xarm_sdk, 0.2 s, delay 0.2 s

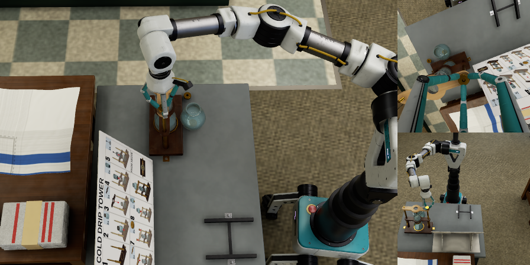R 710 -117 315, 0 0 -100, 67 74 0, 23, tips 0 -18 198, 15 9 199, -16 8 199. Camera 561 590 1614, 2 -44 -90, -99 -10 3
arm.set_servo_cartesian([709.5, -117.2, 315.0, 179.9, -0.2, 137.9])
arm.set_gripper_position(110)
arm.move_thumb(0.0, -17.7, 197.8)
arm.move_index(15.2, 8.8, 198.7)
arm.move_middle(-15.8, 8.4, 198.7)

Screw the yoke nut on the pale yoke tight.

arm.set_servo_cartesian([709.6, -117.4, 315.9, 179.9, -0.3, 167.8])
arm.set_gripper_position(122)
arm.move_thumb(0.0, -18.9, 197.9)
arm.move_index(16.2, 8.8, 198.7)
arm.move_middle(-16.9, 8.5, 198.7)
